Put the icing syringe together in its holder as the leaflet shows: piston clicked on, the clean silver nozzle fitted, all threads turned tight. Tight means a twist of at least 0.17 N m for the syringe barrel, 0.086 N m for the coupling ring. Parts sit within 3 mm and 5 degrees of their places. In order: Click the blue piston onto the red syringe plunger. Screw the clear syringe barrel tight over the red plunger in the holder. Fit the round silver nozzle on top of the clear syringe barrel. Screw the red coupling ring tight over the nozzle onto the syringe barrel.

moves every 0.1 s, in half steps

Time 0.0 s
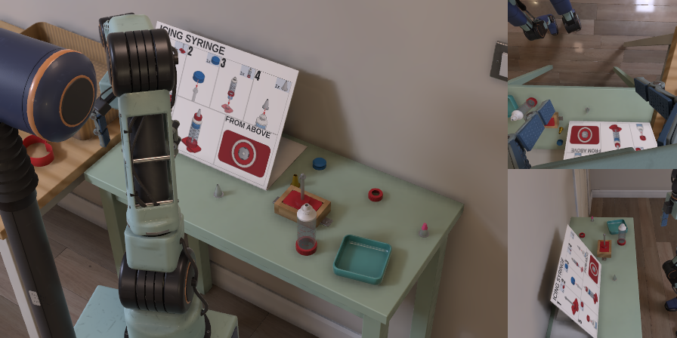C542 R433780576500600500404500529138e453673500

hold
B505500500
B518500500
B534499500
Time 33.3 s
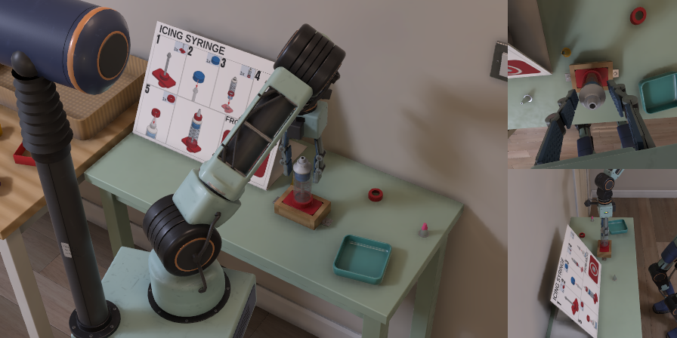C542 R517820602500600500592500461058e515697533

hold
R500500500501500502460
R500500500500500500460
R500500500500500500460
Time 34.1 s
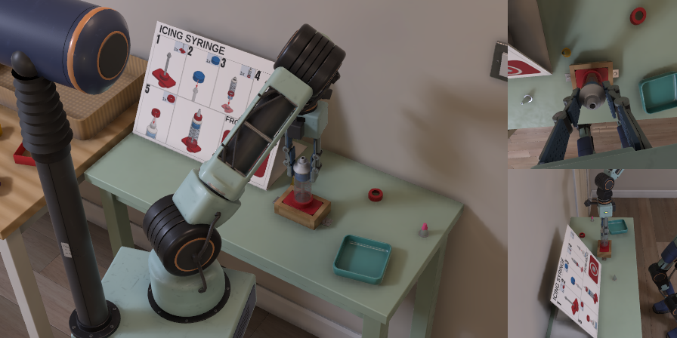C542 R517820602500600500591500459041e515697532

R500500500500560500500
R500502500500594500500
R500502500500606500500
R500502500500610500500
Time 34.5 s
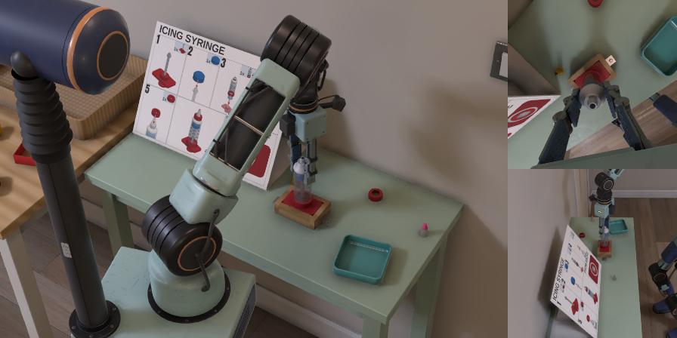C542 R517820602500600500544500410041e510694535

R500502500502610499500
R499504498502610499500
R500504500500608500500
R500504500500608500500
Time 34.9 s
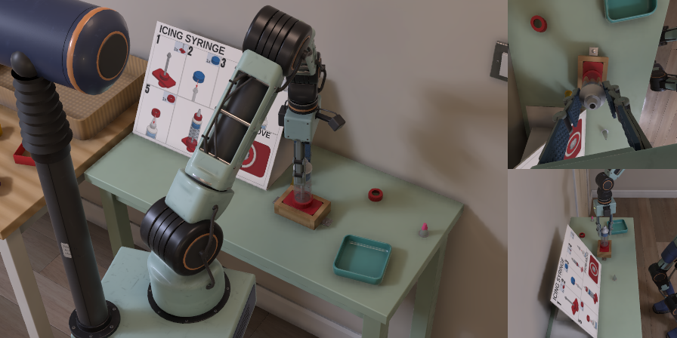C542 R517820602499600500464500407041e503691539

R500504500500610500500
R501504497500610500500
R501504497499610498500
R499504498499608498500
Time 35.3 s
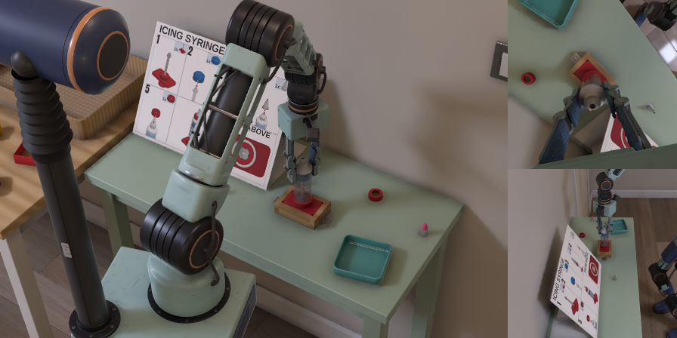C542 R517820602499600500407499464040e496689542

R499504498499610498500
R499504498500610500500
R499504498500608500500
R499504498499610498500
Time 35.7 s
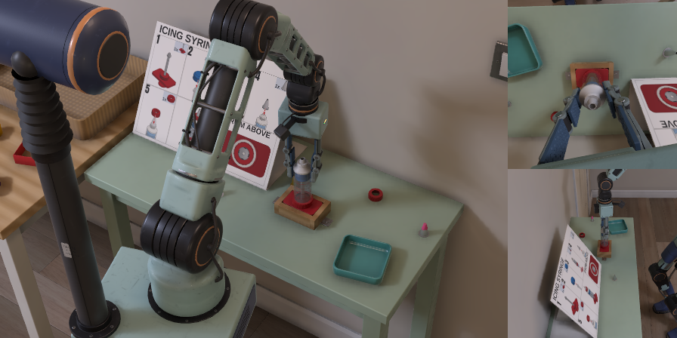C542 R517820602500600501410499544040e489689545

R499504498498610501500
R499504498498610501500
R499504498500610500500
R499504498500608500500
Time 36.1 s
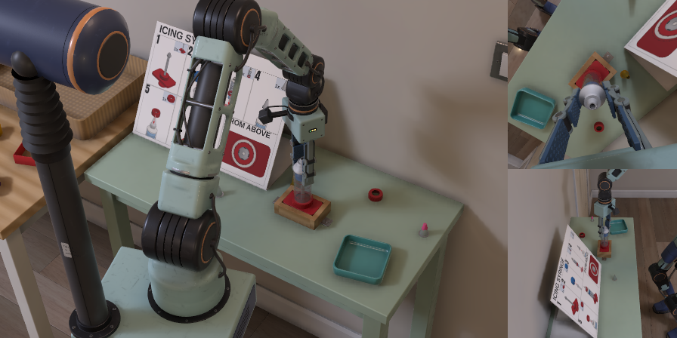C542 R517820602500600501472499596040e483689549

R499504498498610501500
R499504498498610501500e474506516
R499504498500610500500
R499504498500610500500
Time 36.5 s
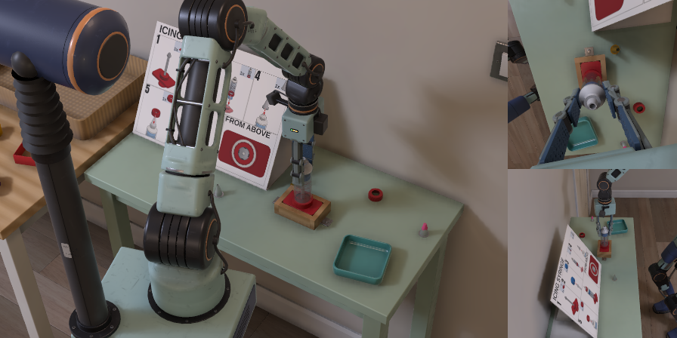C542 R517821601500600500552500585040e477690552

R497504499500610500500
R497504499500608500500
R500504500501610502500
R500504500501602502500
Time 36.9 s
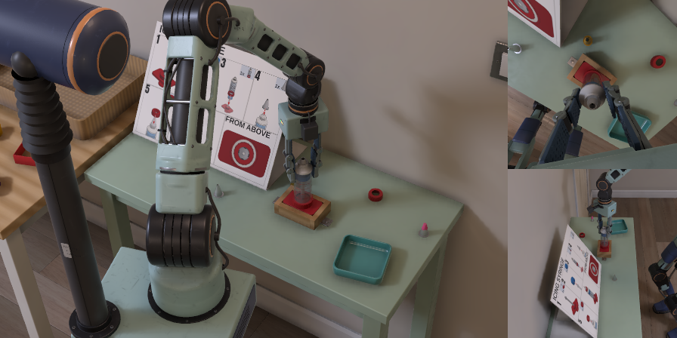C542 R517821601500600500598500520041e470692556

R498504501500584500500
R497504499500566500500
R500504500500550500500
R500504500501538502500
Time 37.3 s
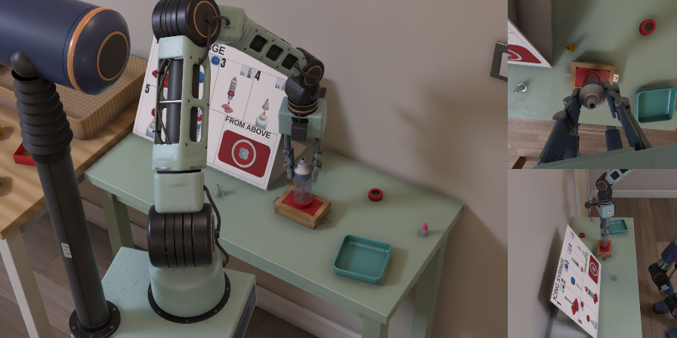C542 R517821601500600500597500475040e465693559

R500504500500528500500
R499504498500518500500
R500504500501510502500
hold
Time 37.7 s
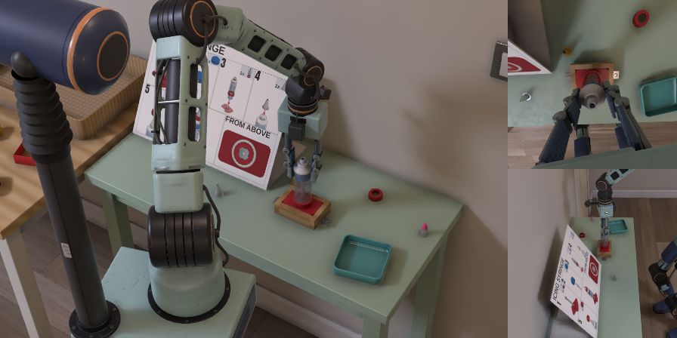C542 R517821601500600500593500464040e464694559

hold
R500500500500500500500
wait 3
R500500500500500500517
hold
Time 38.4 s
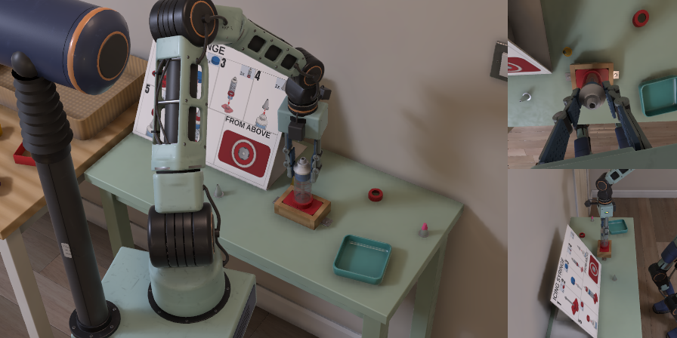C542 R517821601500600500593500464041e463694559

hold
hold
hold
hold
R500494500
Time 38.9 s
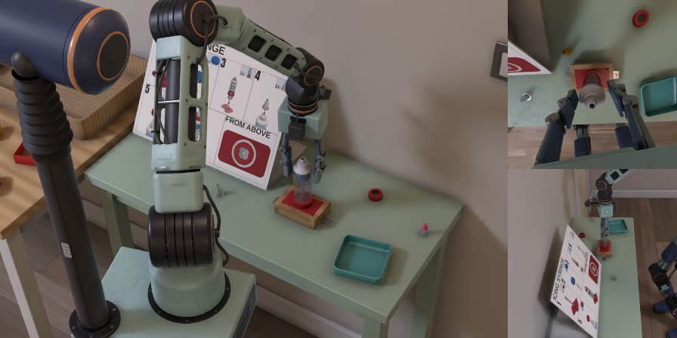C542 R517821601500600500593500464058e464694559

R500470500
R498448501500492500500
R495448509500466500500
R491462519498436501500
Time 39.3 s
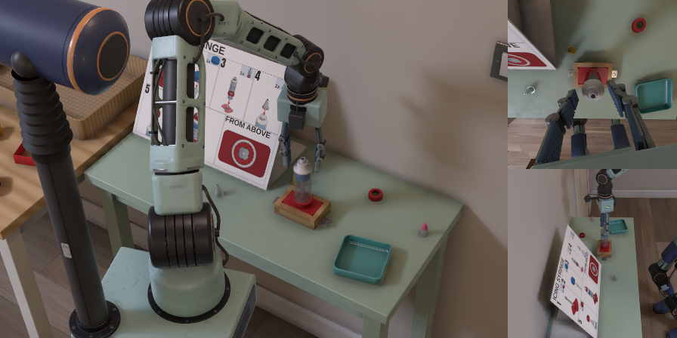C542 R517812602500600501597500475058e463690555

R482486528498416501500
R471506533500406500500
R457520532500402500500
R444530527500402500500
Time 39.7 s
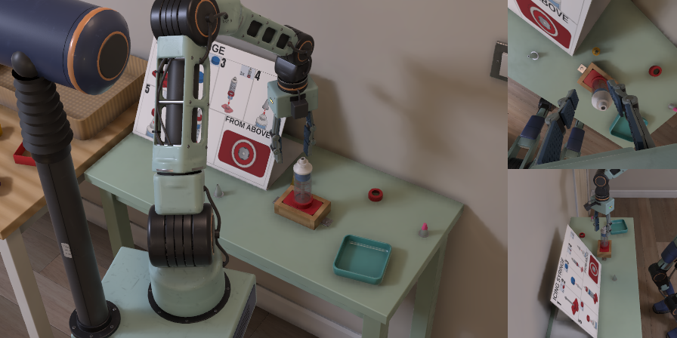C542 R510812609500600500591500541058e465690554

R433536521500402500500
R427538517502402499500
R422540517502404499500
R420542518500404500500
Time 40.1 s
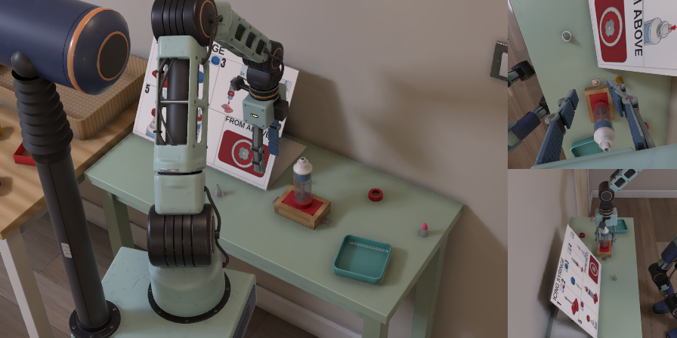C542 R495820613500600500539500592058e464691555

R420544516500402500500
R421542515500402500500
R421542514500402500500
R421542515500406500500
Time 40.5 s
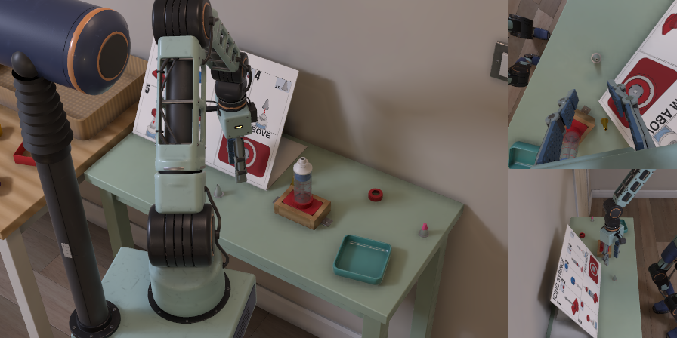C542 R477830616501600500466500594058e463694559

R431536513501418502500
R447528508501436502500
R473514503500466500500
hold
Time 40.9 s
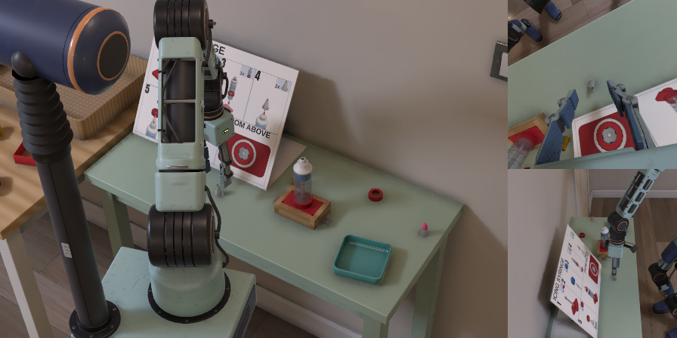C542 R466836618501600500426500568058e462697563

hold
R500500500501500502500
R500500500
R502504499500500500482
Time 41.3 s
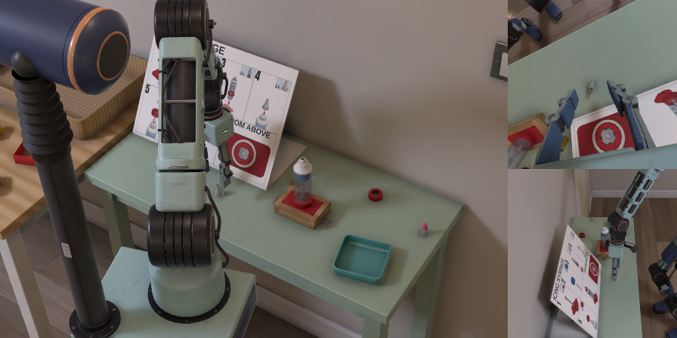C542 R466836618500600500426500568058e462697563

R506520499
R510538502
R508546503
R503544501
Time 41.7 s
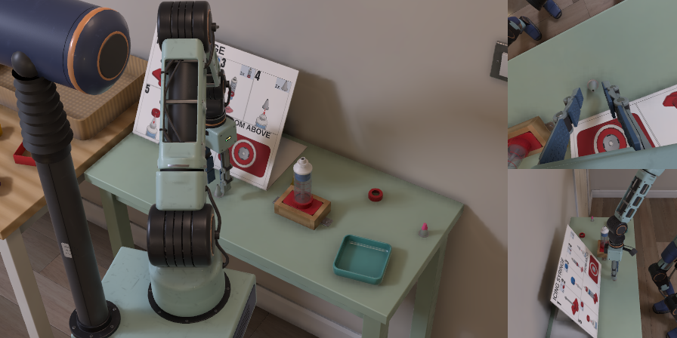C542 R467842619500600500426500568040e463702566

R500534500
R500524500
R500512500
hold
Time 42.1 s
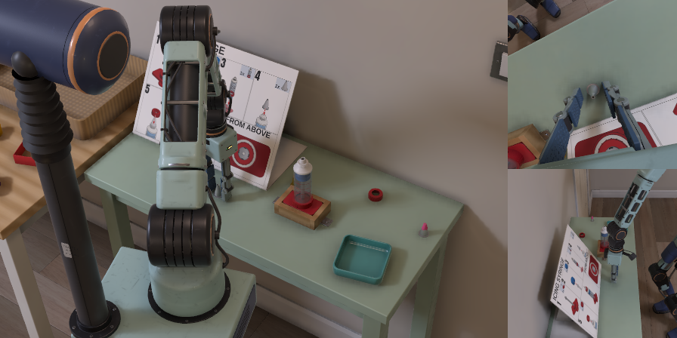C542 R467848619500600500426500568040e463705569

hold
R500500500500500500474
R500500500
hold
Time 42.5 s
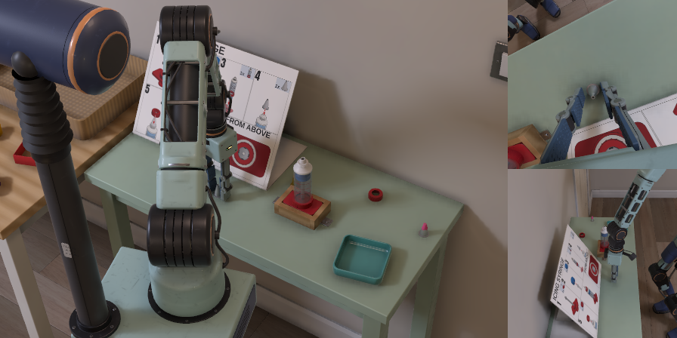C542 R467848619500600500426500568027e463705569

hold
hold
hold
R502494499
R504468498500496500500
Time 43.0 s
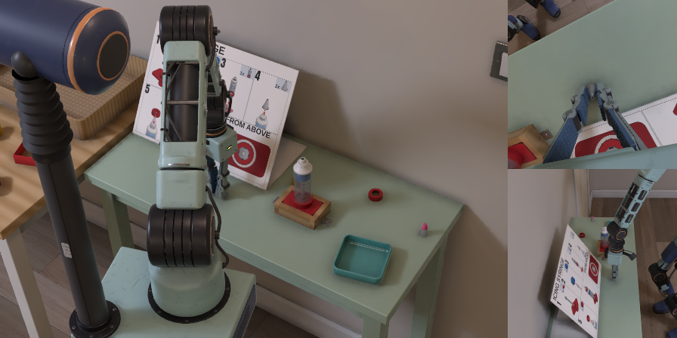C542 R467847618500600500426500568017e463705569

R514440496500490500500
R534422489500484500500
R555418480498480501500
R568418476498478501500
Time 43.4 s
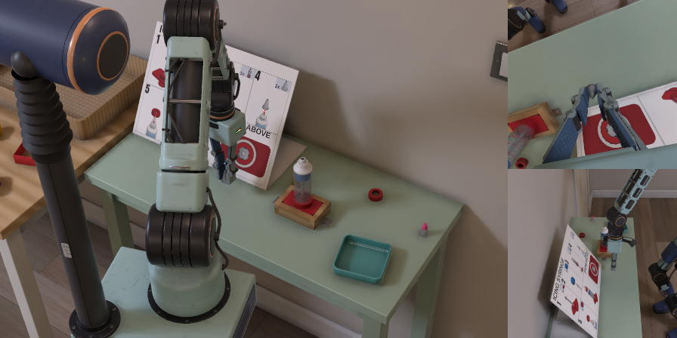C542 R474832616500600501419500559017e468695560

R575420473498476501500
R577426472498478501500
R580426473497478499500
R583428474499478498500
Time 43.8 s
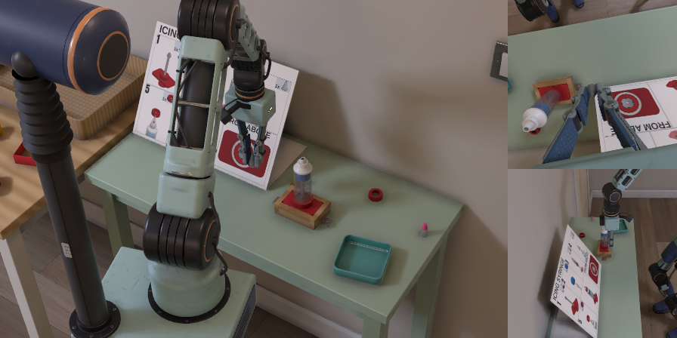C542 R491815610500600500410500544017e476686547

R584434473500478500500
R588440472500478500500
R585452471497478499500
R570470475497482499500
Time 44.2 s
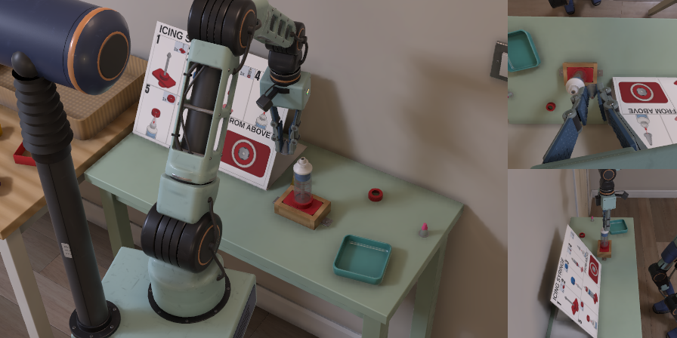C542 R510802604499600500404499529017e482682538

R554482483499488498500
R529492491
R510498498
hold
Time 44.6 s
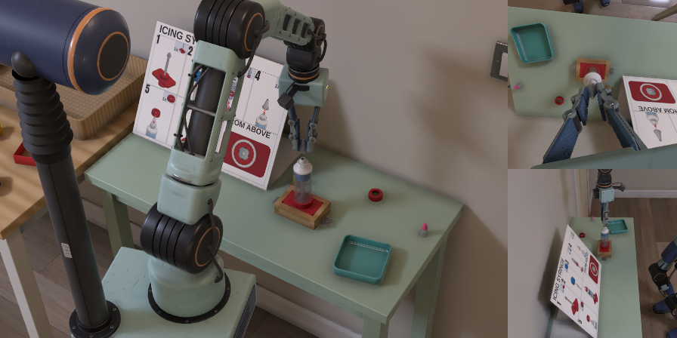C542 R517800602500600500403500523017e484682536

hold
R500518500
R500534500
R502536499
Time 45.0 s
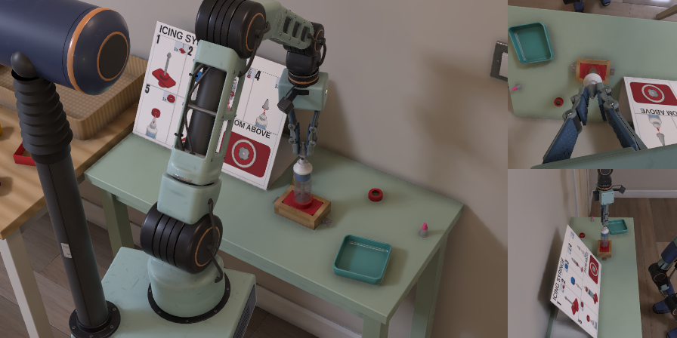C542 R517804602500600500403500523017e485683538

R499528498
R499522498
R500518500
hold
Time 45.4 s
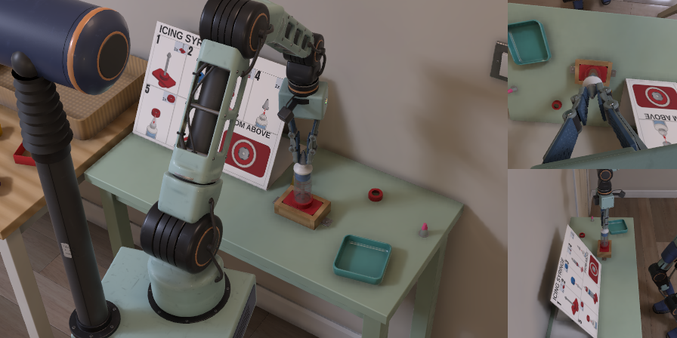C542 R517809602500600500403500523017e486684540

hold
R502504499500498500532
hold
hold
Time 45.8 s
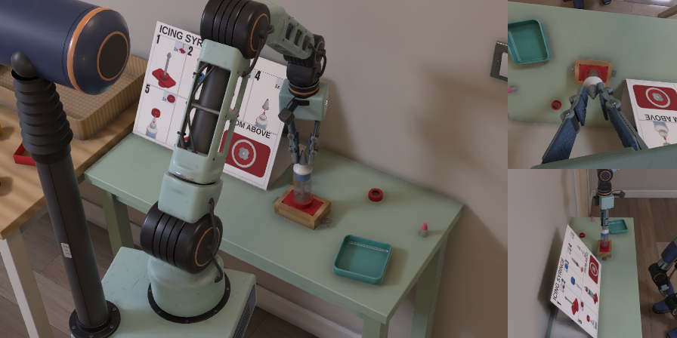C542 R517809602500600500403500523027e486684540

hold
R498500501
hold
R500494500
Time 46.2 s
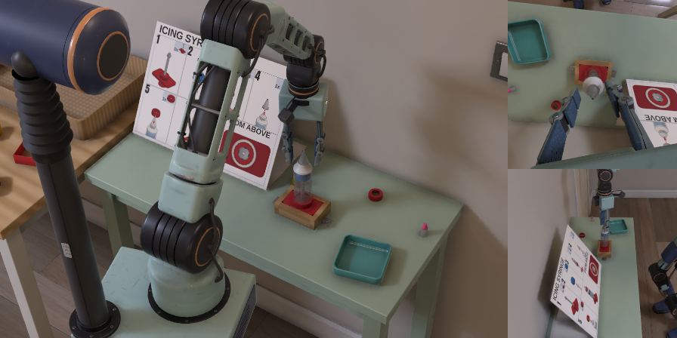C542 R517809602500600500403500523049e486684540

R500468500500496500500
R505438502500484500500
R526426508500456500500
R550440515498434501500
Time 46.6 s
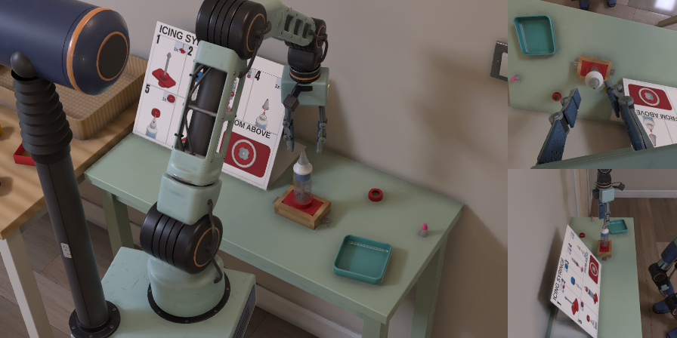C542 R519798602500600500400500507049e485682536

R572494523498432501500
R584550526500442500500
R585580528500452500500
R581586525500456500500
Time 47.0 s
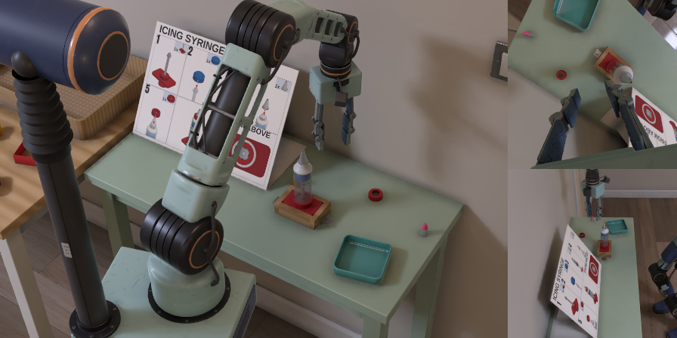C542 R536804608499600500407499463049e498691542

R577590520502458499500
R574592517501460497500
R571594516501462497500
R566594516502464499500
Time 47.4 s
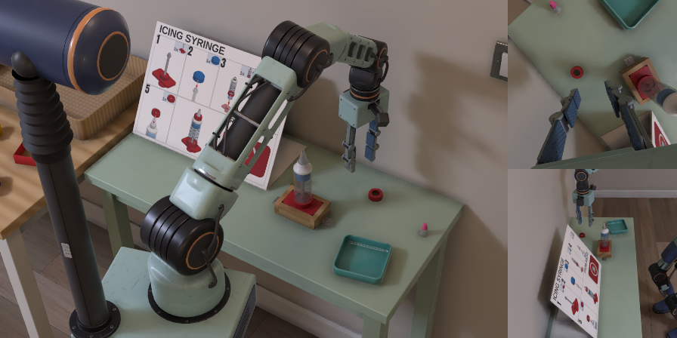C542 R552823612499600499423499436049e512707550

R556580512502470499500
R539558509501478497500
R522530505501488497500
hold
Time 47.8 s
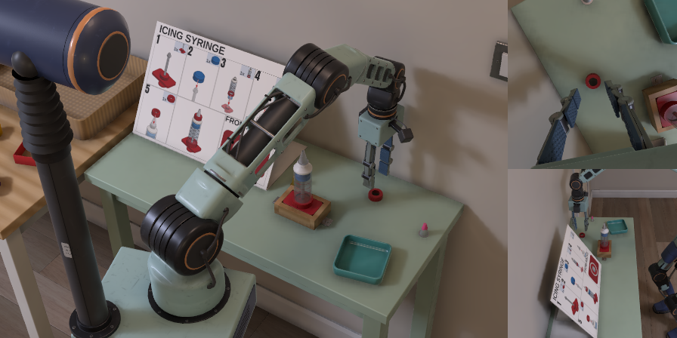C542 R561836614499600499435499424049e520720553

R500502500
hold
R500506500
R500530496
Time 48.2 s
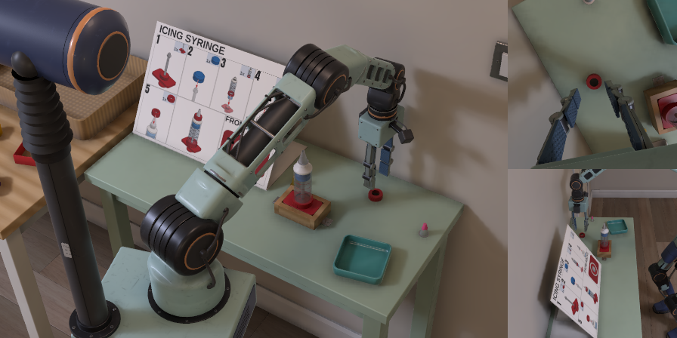C542 R561837614500600500435500424049e519720553

R499558492
R499560494
R499546498502500499500
R498522501
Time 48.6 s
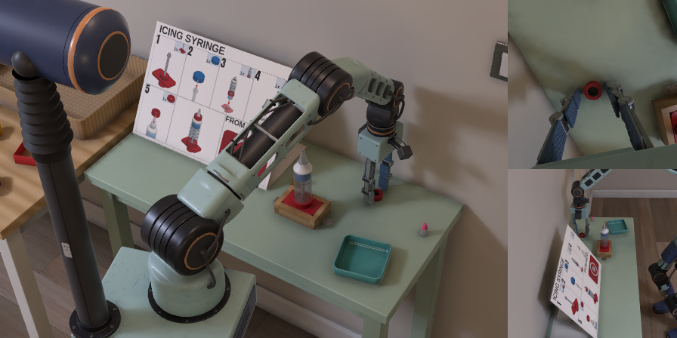C542 R561848613500600500435500424049e521726555

hold
hold
R500502500500500500460
R500502500500500500460
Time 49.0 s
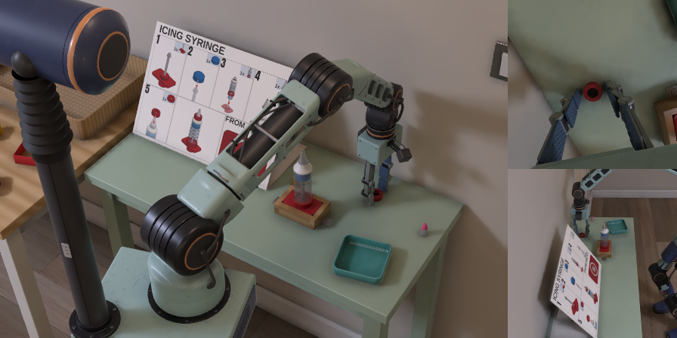C542 R561849613500600500435500424048e521726555

R500502500500500500460
R501502502500500500460
hold
hold
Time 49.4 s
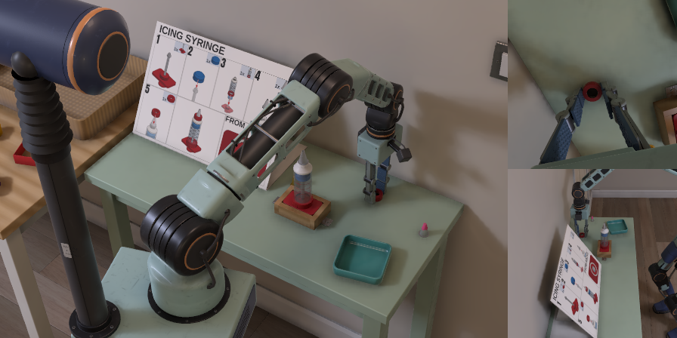C542 R561849613500600500435500424033e522726555

R500496500
R497472499500492500500
R492442497500480500500
R475418494500458500500
